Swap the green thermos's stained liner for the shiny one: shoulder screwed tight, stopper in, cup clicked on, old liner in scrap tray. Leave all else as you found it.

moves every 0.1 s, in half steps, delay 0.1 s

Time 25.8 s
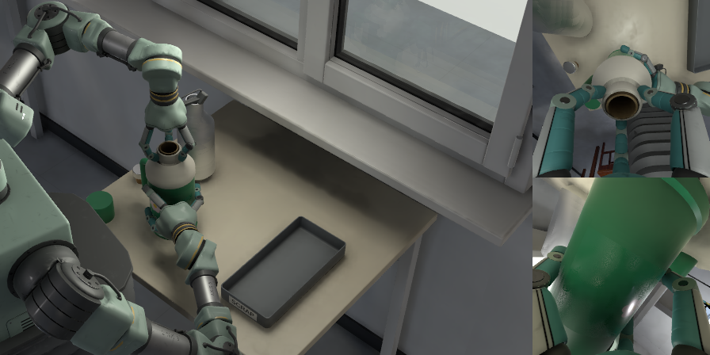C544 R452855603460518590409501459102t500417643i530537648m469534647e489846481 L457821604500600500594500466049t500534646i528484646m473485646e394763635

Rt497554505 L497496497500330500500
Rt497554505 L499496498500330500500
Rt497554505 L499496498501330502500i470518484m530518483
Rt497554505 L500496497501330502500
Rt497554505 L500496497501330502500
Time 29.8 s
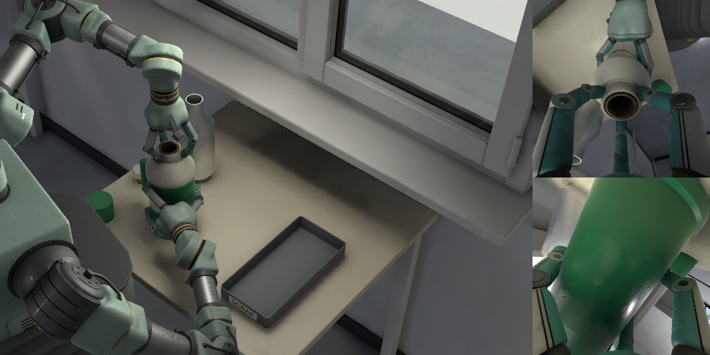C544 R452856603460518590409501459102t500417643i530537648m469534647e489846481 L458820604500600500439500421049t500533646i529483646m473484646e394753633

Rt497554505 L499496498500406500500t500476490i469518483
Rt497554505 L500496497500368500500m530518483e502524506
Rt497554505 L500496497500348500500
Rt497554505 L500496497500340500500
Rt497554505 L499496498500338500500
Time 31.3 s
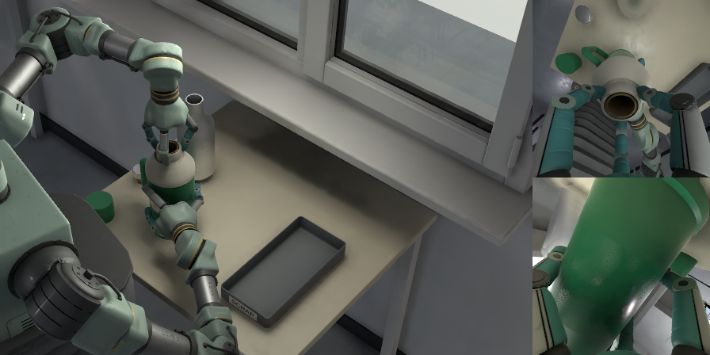C544 R452856603459518590409501459102t500417643i530537648m469534647e489846481 L458820604500600500583500555049t500533646i528483646m472484646e395766636

Rt497554505 L497494500501338502500
Rt497554505 L499494498501338502500
Rt497554504 L499496498500336500500e510540499
Rt497554504 L499496498500342500500t500482493i476514489m524514488
Rt497554505 L497496497500376500500t500494498i491505497m509505497
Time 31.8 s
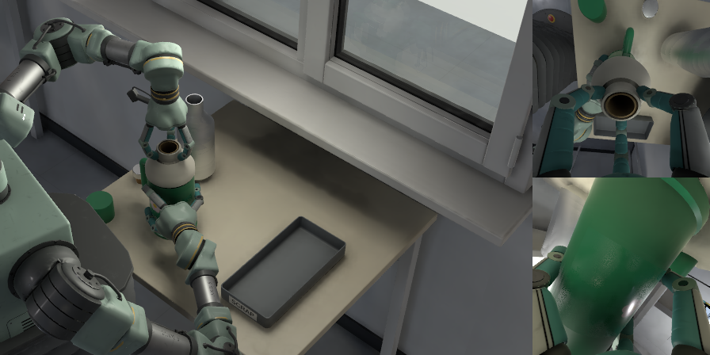C544 R452856603459518590409501459102t500417643i530537648m469534647e489846481 L458820604500600500491500600049t500533646i528483646m472484646e396773636

Rt497554504m521454484 L497496497500418500500t500501500i501500500m499500500
Rt497554504 L497496497500462500500t500502500i502499500m498499500
Rt497554505 L499496498500500500500t500503500i502499500m498499500
Rt497554505 L499496498500552500500t500504500i503498500m497499500
Rt497554505 L499498498500600500500t500505500i503498500m495498500
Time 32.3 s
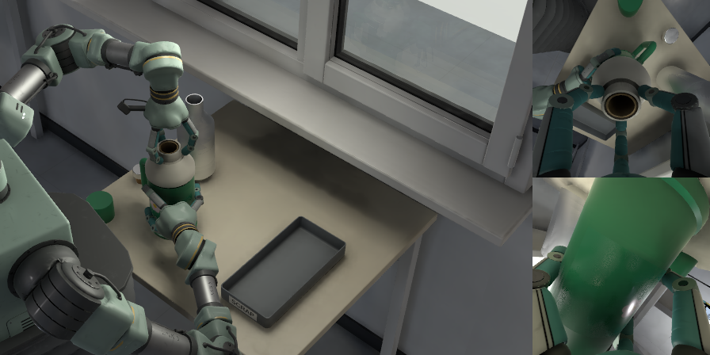C544 R452856603460518590409501459102t500417643i530537648m469534646e489846481 L458819604501600500451500587055t500536646i531482646m469482646e397777636

Rt497554505 L499498498500636500500t500503500i503499500m496498500
Rt497554505 L499498498500654500500m498498500
Rt497554505 L499496498500660500500
Rt497554505 L499498498500662500500e500470497
Rt497554505 L500498497500662500500t500500501
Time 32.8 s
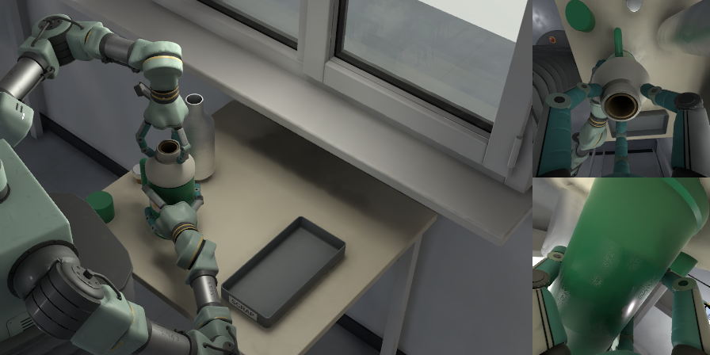C544 R452856603460518590409501459102t500417643i530537648m469534646e489846481 L458819605500600500537500593063t500539646i534480646m466480646e396771636

Rt497554505 L500498497500662500500
Rt497554505 L500498497500664500500
Rt497554505 L500496497500664500500
Rt497554505 L499496498500664500500
Rt497554505 L499496498499664498500
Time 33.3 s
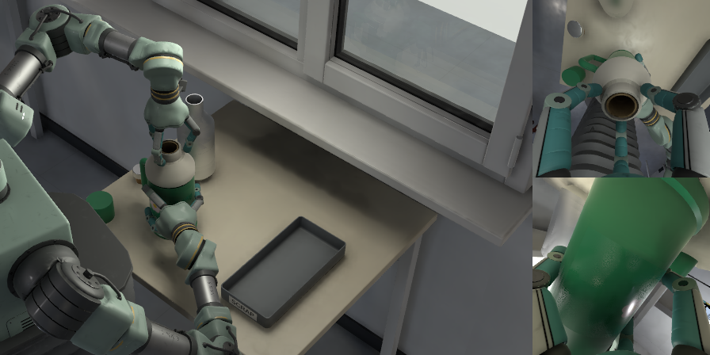C544 R452856603460518590409501459102t500417643i530537648m469534646e489846481 L458819604500600500599500511063t500539647i534480646m466480646e395765635

Rt497554505 L499498498499664498500
Rt497554505 L499498498499664498500
Rt497554505 L499498498500662500500
Rt497554505 L500498497500662500500
Rt497554505 L500498497500664500500
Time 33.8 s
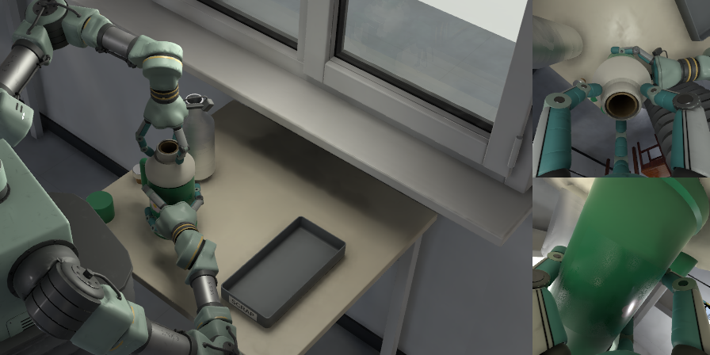C544 R452856603460518590409501459102t500417643i530537648m469534646e489846481 L458819605500600500557500418063t500539647i534480646m466480646e394759635

Rt497554505 L500496497500664500500t500495500i497502500m503502500
Rt497554505 L499496498500664500500m504503500
Rt497554505 L499496498500656500500t500495500i496502500
Rt497554505 L499498498500616500500t500495500i496502500m504502500
Rt497554505 Lt500499499m504502500
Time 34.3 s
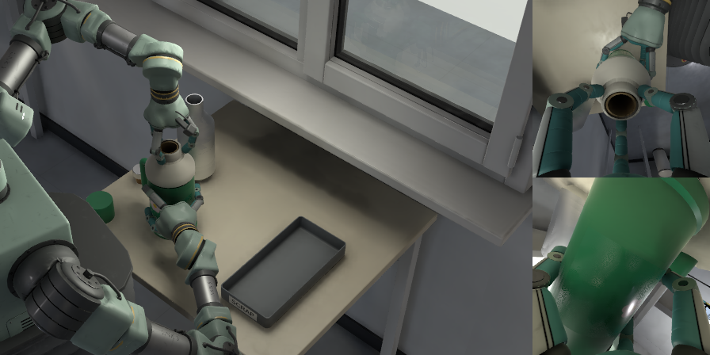C544 R452856603460518590409501459102t500417643i530537648m469534646e489846481 L458819604500600500456500410055t500535647i531482646m469482646e394754633

Rt497554505 Li501500500m504502500
Rt497554505 L499498498500510500500t500494498i495504498m506503498
Rt497554505 Lt500483495i482511493m517510493
Rt497554505 Lt500474491i471518486m528516486
Rt497554505 Lt500472489i468519484m531517484
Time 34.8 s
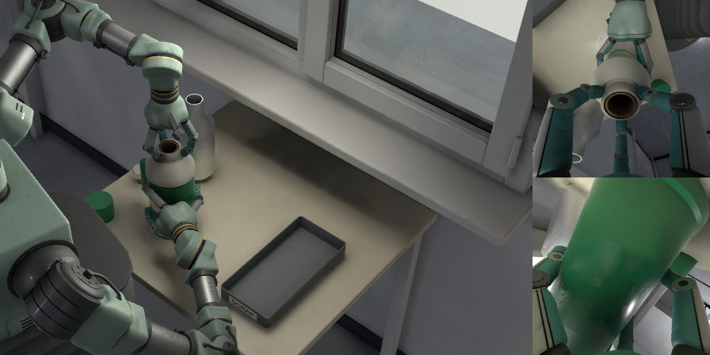C544 R452856603460518590409501459102t500417643i530537648m469534646e489846481 L458819604500600500439500421050t500533646i529483646m472484646e394753633

Rt497554505 L500496497500492500500i469519484m530517484
Rt497554505 L499496498500450500500
Rt497554505 L499496498500402500500t500474489
Rt497554505 L500496500500362500500
Rt497554505 L500496500502344499500
Rt497554505 L500496500502336499500
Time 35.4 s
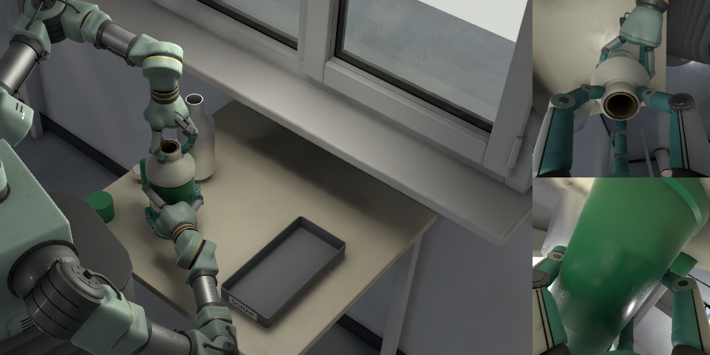C544 R452856603460518590409501459102t500417643i530537648m469534646e489846481 L457819604500600500472500404049t500532646i529483646m473484646e394754634

Rt497554505 L499496498502334499500e507532505
Rt497554505 L500496500500332500500
Rt497554505 L500496500500330500500
Rt497554505 L500496500500330500500
Rt497554505 L499496498501330502500
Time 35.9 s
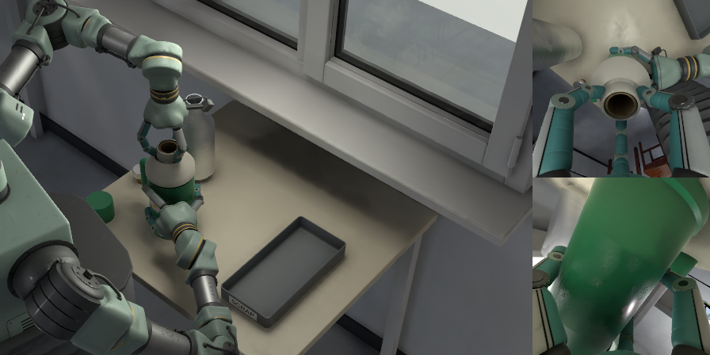C544 R452856603460518590409501459102t500417643i530537648m469534646e489846481 L458819604500600500572499431049t500532646i529483646m472484646e394760635

Rt497554505 L499496498501332502500
Rt497554505 L497496500501332502500
Rt497554505 L497496500501332502500
Rt497554505 L497496500500332500500
Rt497554505 L497496500500332500500
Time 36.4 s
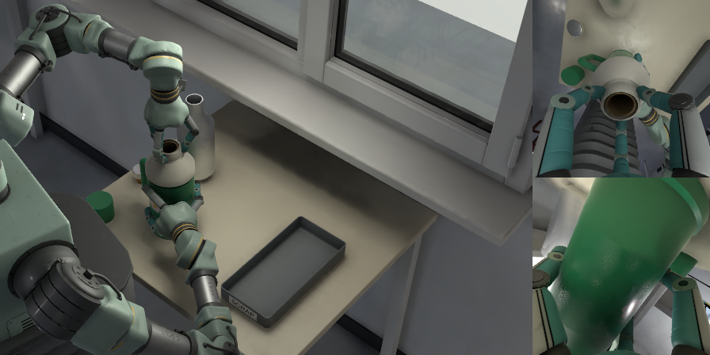C544 R452856603459518590409501459102t500417643i530537648m469534646e489846481 L458819604500600500594500534049t500532646i528483646m472484646e395765636

Rt497554505 L497496500500330500500
Rt497554505 L497496500501330502500
Rt497554505 L497496497500330503500e514544498
Rt497554505 L497496497498332501500
Rt497554505 L497494497500340500500
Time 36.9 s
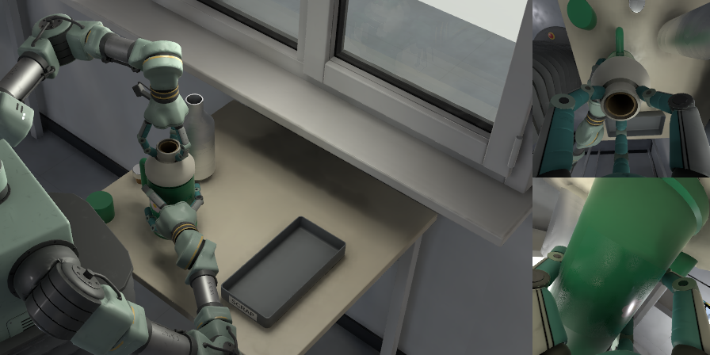C544 R452856603459518590409501459102t500417643i530537648m469534646e489846481 L458819605500600500512500599049t500532646i528483646m472484646e396771636

Rt497554505 L497488497500382500500
Rt497554505 L497482497500428500500
Rt497554505 L499482498
Rt497554505
Rt497554505
